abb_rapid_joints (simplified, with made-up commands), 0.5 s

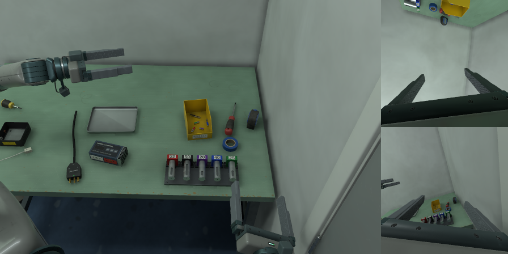R joints 18 29 32 124 -94 78 2, 580 -353 292, 75 65 -7, 57 -71 -42, 128. L joints 62 62 -39 141 38 -55 -114, 611 204 424, 88 -47 -7, 45 87 -21, 128. Torso joints 655. Camera 97 -559 1081, 50 46 -73, 68 -73 0
T_ROB_R: MoveAbsJ [17.8,28.7,32.1,124.0,-94.3,78.2,1.6], v10, fine, tool0;
T_ROB_R: g_MoveTo 128.0;
T_ROB_L: MoveAbsJ [62.1,62.0,-39.1,140.5,38.3,-54.6,-114.2], v10, fine, tool0;
T_ROB_L: g_MoveTo 128.0;
Set_torso [654.8];

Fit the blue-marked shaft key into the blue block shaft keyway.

T_ROB_R: MoveAbsJ [17.8,28.7,32.1,124.1,-94.3,78.2,1.7], v10, fine, tool0;
T_ROB_L: MoveAbsJ [63.2,61.1,-39.6,138.9,41.9,-55.2,-113.3], v20, fine, tool0;
T_ROB_L: g_MoveTo 114.0;
